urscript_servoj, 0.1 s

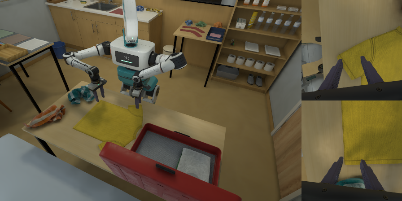R joints 84 42 -87 121 86 -92 -1, 370 -142 52, 0 0 -100, 98 -18 0, 51. L joints -51 142 45 136 101 -57 2, 305 173 57, 0 0 -100, 99 17 0, 54. Torso joints 262. Base. Camera 1124 604 968, -68 -27 -69, -40 92 3
servoj([1.4710, 0.7293, -1.5116, 2.1109, 1.5036, -1.6021, -0.0139]) # right
rq_move(153) # right
servoj([-0.8834, 2.4746, 0.7893, 2.3765, 1.7572, -0.9997, 0.0407]) # left
rq_move(147) # left
set_torso([0.262])
set_base([0.000, 0.000, 0.0000])

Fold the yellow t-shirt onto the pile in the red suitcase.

servoj([1.4556, 0.7379, -1.5263, 2.1072, 1.4809, -1.5848, -0.0905]) # right
rq_move(161) # right
servoj([-0.9240, 2.5040, 0.7897, 2.3757, 1.7127, -0.9735, 0.0233]) # left
set_torso([0.263])
set_base([0.000, 0.000, 0.0003])
